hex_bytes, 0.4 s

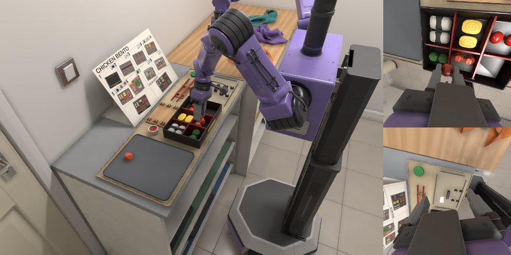R 113 634 1247, 0 100 0, 100 0 -6, 94. L -2 751 856, -13 97 -22, 48 25 84, 29. Base. Camera 850, -3 69 72, 100 4 0

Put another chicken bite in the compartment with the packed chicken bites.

8008008008008008000007AD88C8098247F27A4BF1800800800
